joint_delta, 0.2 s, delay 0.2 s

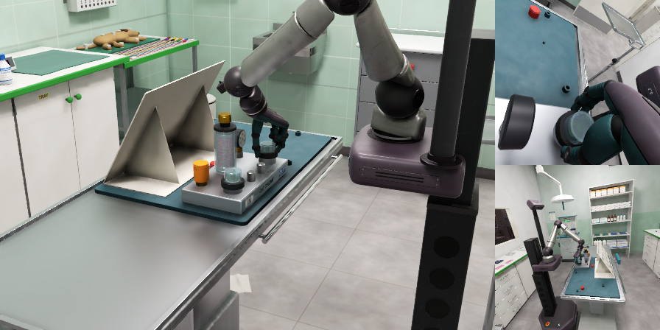R joints -63 42 -52 111 5 67 128, 386 48 87, 1 0 -100, -49 -87 -1, 50, tips 13 12 124, 24 75 125, 7 77 125, -10 43 56, -22 41 51. Torso joints 741. Base. Camera -77 1448 635, 32 -87 -37, -94 -35 0

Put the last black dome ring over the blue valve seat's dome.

R636567478412731703746485t504514499i499495499m500497499r500500500l501500500 B500500500
